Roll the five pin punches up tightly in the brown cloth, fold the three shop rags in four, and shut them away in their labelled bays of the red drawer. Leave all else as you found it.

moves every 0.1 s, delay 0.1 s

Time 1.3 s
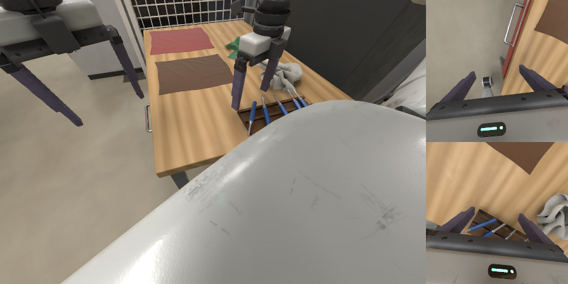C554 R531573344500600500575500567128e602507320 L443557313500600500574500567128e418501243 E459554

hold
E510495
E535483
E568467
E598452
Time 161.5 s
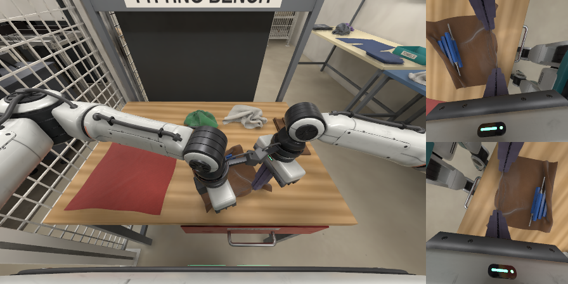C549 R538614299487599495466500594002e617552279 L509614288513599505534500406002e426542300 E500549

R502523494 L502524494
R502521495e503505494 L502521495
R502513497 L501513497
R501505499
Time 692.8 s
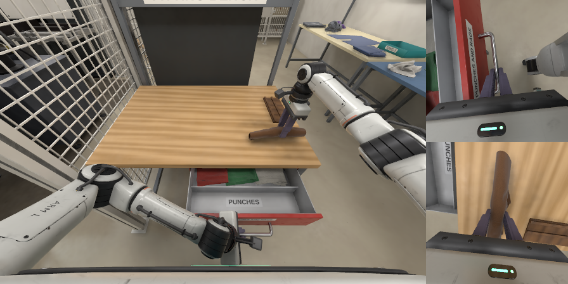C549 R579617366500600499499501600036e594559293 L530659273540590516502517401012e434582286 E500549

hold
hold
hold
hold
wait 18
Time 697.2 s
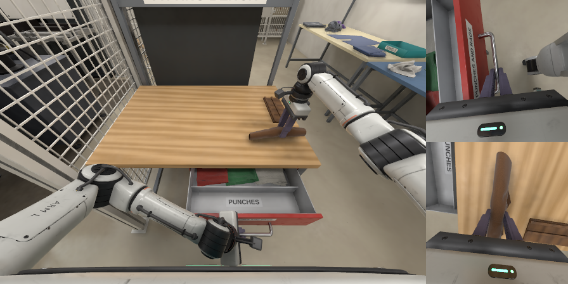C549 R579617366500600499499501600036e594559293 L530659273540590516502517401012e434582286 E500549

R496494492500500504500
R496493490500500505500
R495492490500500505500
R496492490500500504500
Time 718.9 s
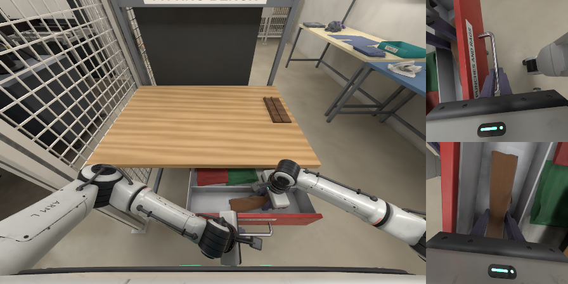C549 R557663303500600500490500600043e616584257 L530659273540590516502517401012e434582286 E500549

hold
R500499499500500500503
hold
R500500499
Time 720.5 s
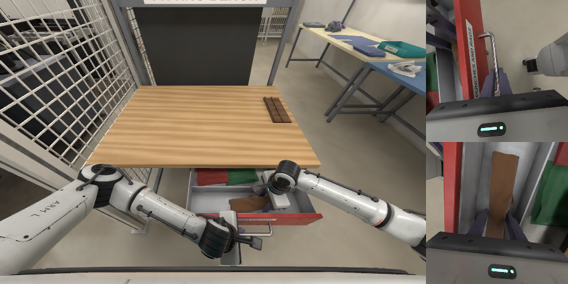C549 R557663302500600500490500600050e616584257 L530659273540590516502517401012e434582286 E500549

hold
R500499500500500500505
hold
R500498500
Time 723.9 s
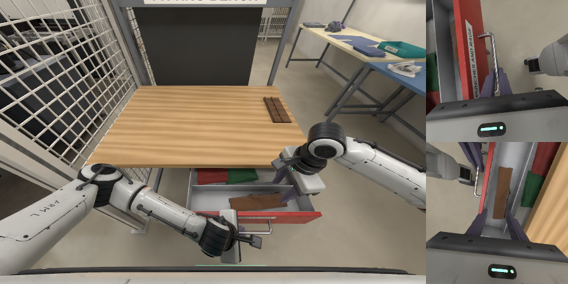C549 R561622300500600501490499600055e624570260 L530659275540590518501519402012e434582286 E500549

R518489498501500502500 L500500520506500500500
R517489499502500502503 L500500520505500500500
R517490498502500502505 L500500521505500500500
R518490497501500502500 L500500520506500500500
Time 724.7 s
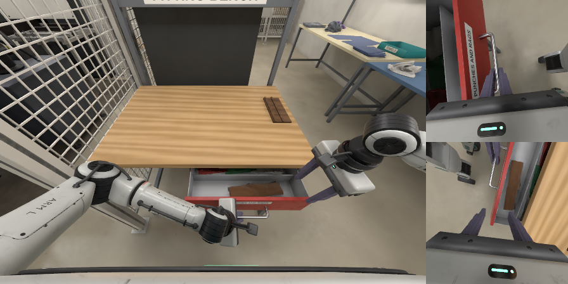C549 R577612298493600506490493599065e637552244 L530659289541587529502531405012e433580287 E500549

R516489499501500502500 L500500519505500501500
R510494499 L500500521505500500500
L500500521506500500500
L500500521506500500500
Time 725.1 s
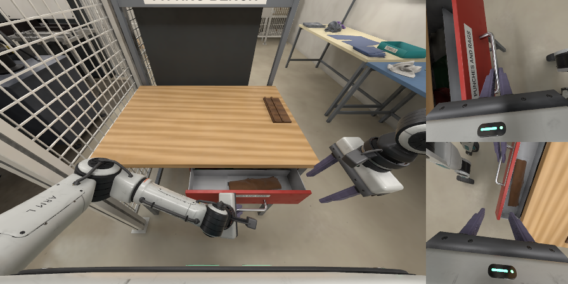C549 R584608297490599508490491599070e640542236 L530659296540585535502537407012e433579288 E500549

R500500500 L500499521505500500500
L500499520505500500500
L500499521506500500500
L500499521506500500500
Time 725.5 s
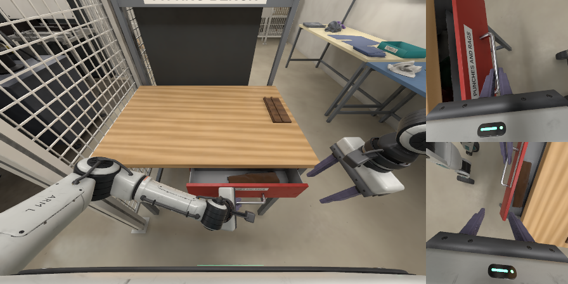C549 R584608297490599508490491599070e640542236 L530659303540582540502543410012e433578288 E500549

L500499520505500500500
L500499520505500500500e503496503
L500499521506500500500
L500499521506500500500
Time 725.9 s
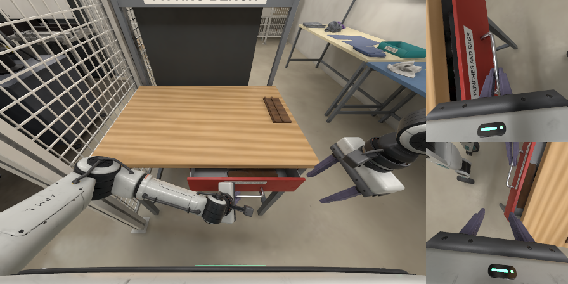C549 R584608297490599508490491599070e640542236 L530659311540580545501549413012e433577289 E500549

L500499519505500500500
L500499515
L500499511502500500500
L500499509502500500500
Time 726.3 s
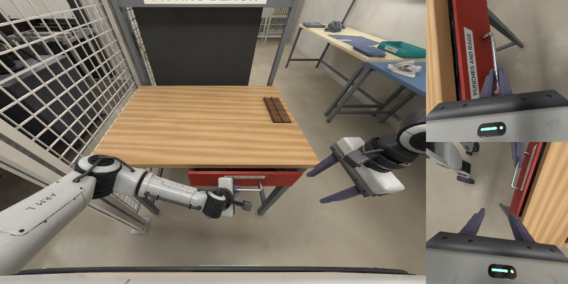C549 R584608297490599508490491599070e640542236 L530659317540577549501553416012e434577289 E500549

L500499509
L500499509502500500500
L500499508
L500499506502500500500
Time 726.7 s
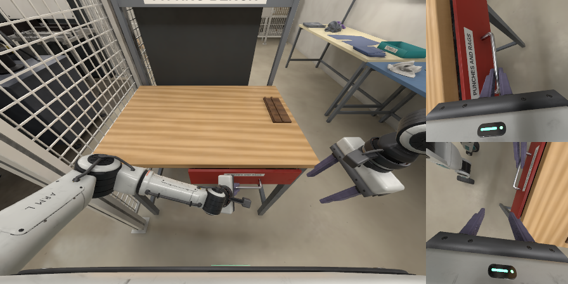C549 R584608297490599508490491599070e640542236 L530659320540576550501554416012e434577290 E500549

hold
hold
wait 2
R501501500
hold
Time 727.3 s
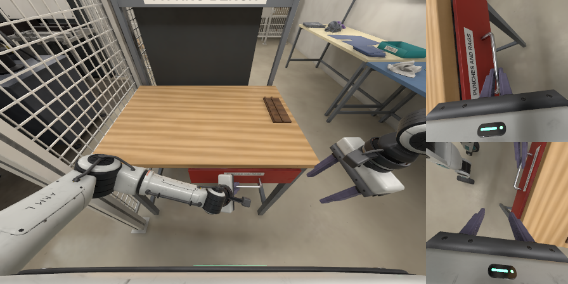C549 R584608297490599508490491599070e640542236 L530659321540576551501555416012e434577290 E500549

hold
hold
L500499504
L500499506
L500499507
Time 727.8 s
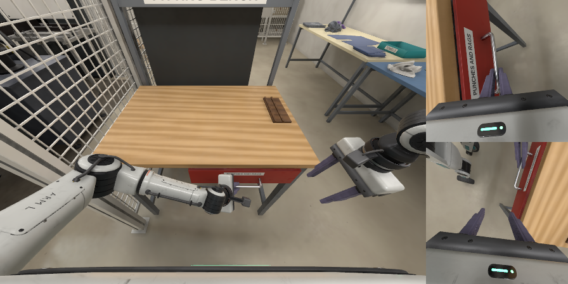C549 R584608297490599508490491599070e640542236 L530659321540576551501555417012e434577290 E500549

L500499506
L500499506
L500499506
L500499506
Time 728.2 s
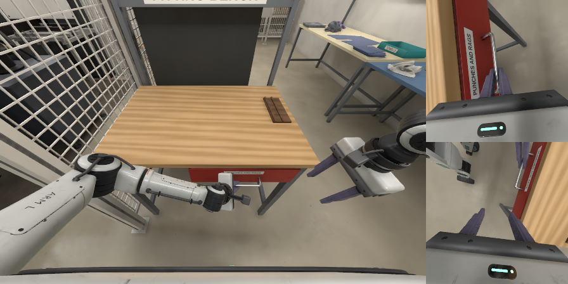C549 R584608297490599508490491599070e640542236 L530659322540576551501555417012e434576290 E500549

L500499506
L500499507
hold
hold
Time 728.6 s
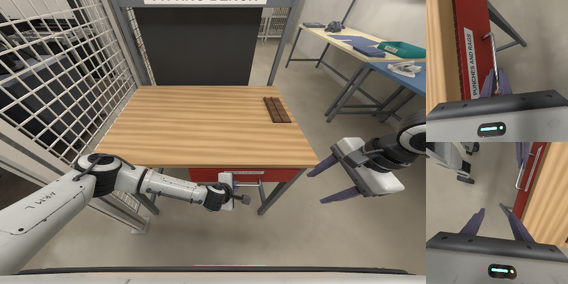C549 R584608297490599508490491599070e640542236 L530659323540576551501555417012e434576290 E500549

hold
hold
L500499505
L500499503
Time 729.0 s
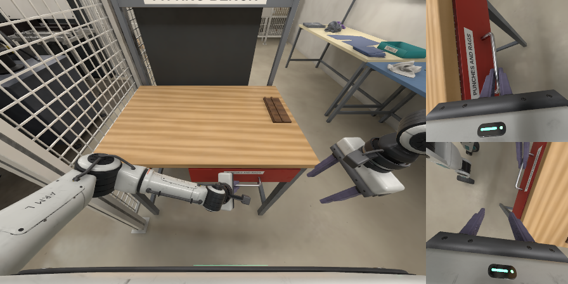C549 R584608297490599508490491599070e640542236 L530659323540576551501555417012e434576290 E500549

L500499502
L500499500501500500510
hold
L500499500501500500515
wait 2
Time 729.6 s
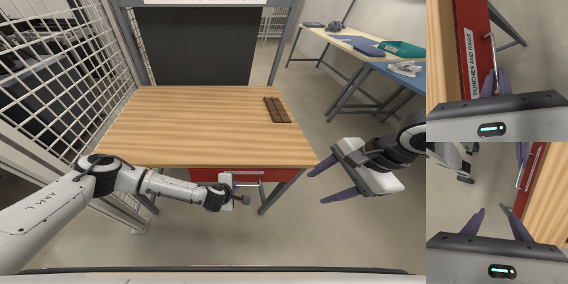C549 R584608297490599508490491599070e640542236 L530659322540576551501556417012e434577289 E500549

hold
hold
hold
hold
L497494495
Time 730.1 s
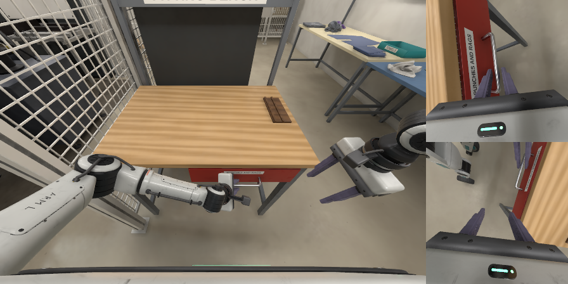C549 R584608297490599508490491599070e640542236 L530658322540575552501556417027e434577289 E500549

L493487491
L491484490e491490504
L492484490e491490504
L492485490
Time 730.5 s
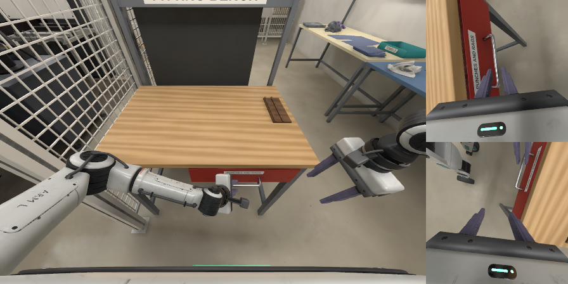C549 R584608297490599508490491599070e640542236 L527653318540575552501556417027e431575290 E500549

L490485490499500501507
L480482488497499502500
L470480487494498504515
L466479486493498504500
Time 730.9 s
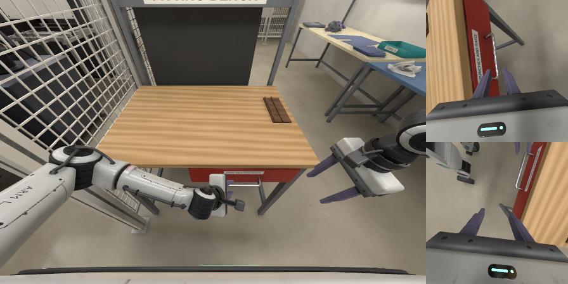C549 R584608297490599508490492599070e640542236 L520645313538578550501553415041e425571291 E500549

L465479486493498504507e474474502
L465479486492498505500e474473501
L465479486492498505507e474474498
L465478486493498504500
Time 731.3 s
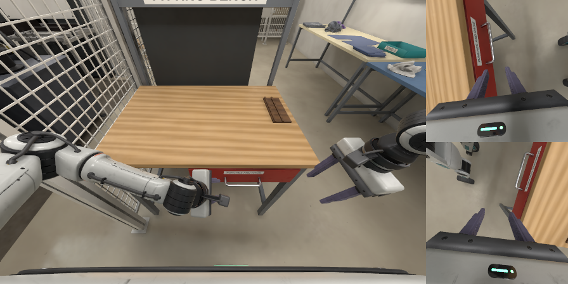C549 R584608297490599508490491599070e640542236 L504636307532585542501544410056e413560291 E500549

L465478486493498504507
L465479486492498505500
L465479486492498505507
L465478486492498505500
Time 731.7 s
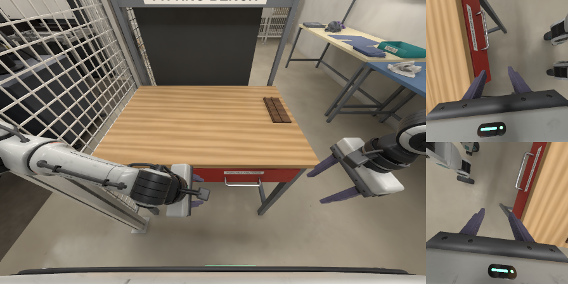C549 R584608297490599508490491599070e640542236 L489626300526591533501534406070e400549288 E500549

L468480486493498504500
L481488491496499503500
L494496497
hold
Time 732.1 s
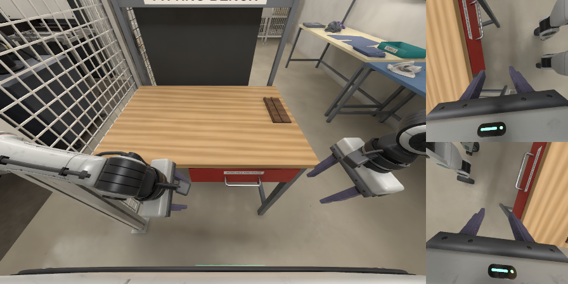C549 R584608297490599508490491599070e640542236 L478619295521594526501527404070e391541281 E500549

L500500501499500500500
hold
hold
hold
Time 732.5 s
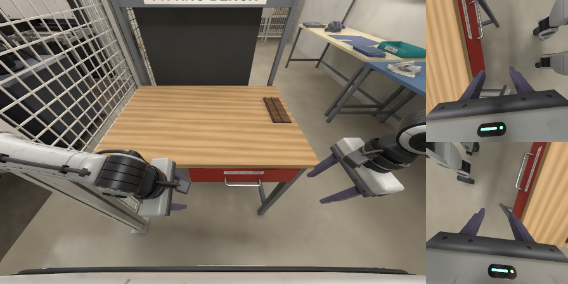C549 R584608297490599508490491599070e640542236 L478619295521594525501526403070e391541281 E500549

hold
hold
hold
hold
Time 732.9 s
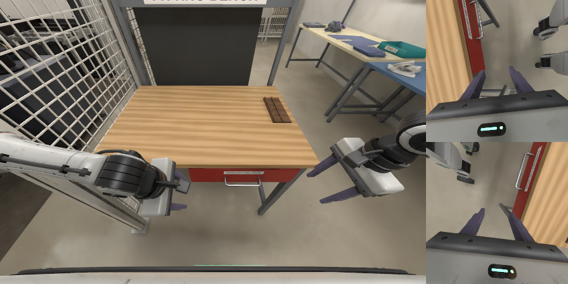C549 R584608297490599508490491599070e640542236 L478619296521594525501526403070e391541281 E500549

hold
hold
hold
hold
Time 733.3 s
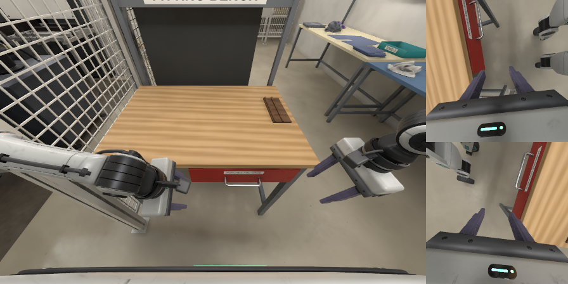C549 R584608297490599508490491599070e640542236 L478619296521594525501526403070e391541281 E500549

done
